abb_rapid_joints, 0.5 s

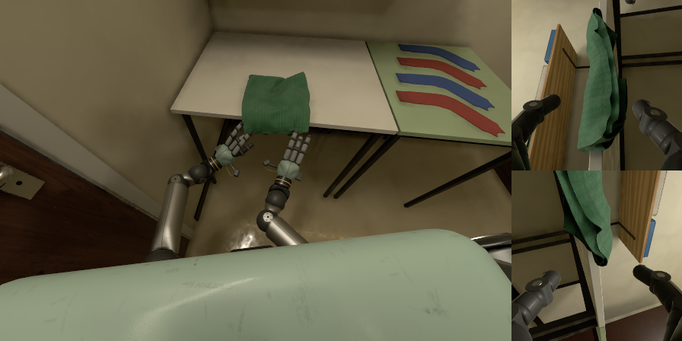R joints -7 3 -37 93 68 17 7, 541 -217 721, 84 -48 24, -25 6 97, 76, tips 0 -48 145, 23 103 129, 0 46 147, -23 100 131. L joints 10 1 0 77 -62 12 -14, 585 -34 720, 46 -87 17, 25 -6 -97, 75, tips 0 47 145, 23 -102 130, 0 -45 147, -23 -103 129. Torso joints 550. Base. Head -6 59. Camera 120 -7 1261, 51 -6 -86, -11 -99 0
T_ROB_R: MoveAbsJ [-6.5,2.8,-37.0,93.5,67.7,17.2,6.8], vmax, fine, tool0;
T_ROB_R: g_MoveTo 75.7;
T_ROB_R: Set_thumb [0.0,-47.8,144.7];
T_ROB_R: Set_index [23.0,102.8,128.9];
T_ROB_R: Set_middle [0.0,45.6,146.5];
T_ROB_R: Set_ring [-23.0,100.5,131.1];
T_ROB_L: MoveAbsJ [10.1,0.7,-0.4,76.9,-62.4,12.1,-13.6], vmax, fine, tool0;
T_ROB_L: g_MoveTo 75.1;
T_ROB_L: Set_thumb [0.0,47.4,144.9];
T_ROB_L: Set_index [23.0,-101.9,129.9];
T_ROB_L: Set_middle [0.0,-45.4,146.8];
T_ROB_L: Set_ring [-23.0,-102.6,129.1];
Set_torso [550.1];
Set_base [0.0,0.0,0.0];
Set_head [-6.3,58.8];

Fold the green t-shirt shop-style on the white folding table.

T_ROB_R: MoveAbsJ [-4.8,1.6,-36.4,90.9,67.1,17.3,7.3], vmax, fine, tool0;
T_ROB_R: g_MoveTo 76.3;
T_ROB_R: Set_thumb [0.0,-48.0,144.6];
T_ROB_R: Set_index [23.0,101.8,129.1];
T_ROB_R: Set_middle [0.0,46.0,145.7];
T_ROB_R: Set_ring [-23.0,103.8,127.8];
T_ROB_L: MoveAbsJ [12.8,1.5,-1.0,72.9,-62.7,13.5,-14.3], vmax, fine, tool0;
T_ROB_L: g_MoveTo 75.6;
T_ROB_L: Set_thumb [0.0,47.6,144.6];
T_ROB_L: Set_index [23.0,-102.8,129.3];
T_ROB_L: Set_middle [0.0,-45.7,146.8];
T_ROB_L: Set_ring [-23.0,-102.5,129.3];
Set_base [0.2,-0.1,0.0];
